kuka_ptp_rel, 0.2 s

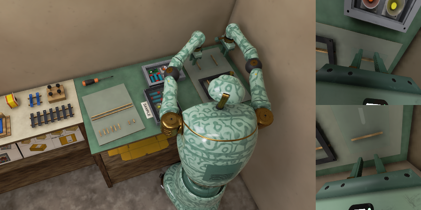R joints 125 11 -112 30 150 -113 129, 736 -215 877, 0 0 -100, 97 25 0, 33. L joints 111 -3 -67 45 124 -135 22, 672 17 877, 0 0 -100, 97 26 0, 33. Torso joints 123. Base. Camera -443 419 2138, 53 -9 -85, -10 -99 5

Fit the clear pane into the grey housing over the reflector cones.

R: PTP_REL {A1 -1.55, A2 1.56, A3 1.71, A4 2.54, A5 -3.27, A6 2.14, A7 0.55}
R: GRIP(67.2)
L: PTP_REL {A1 -2.02, A2 0.64, A3 0.15, A4 1.15, A5 -2.58, A6 1.92, A7 -1.76}
L: GRIP(72.1)
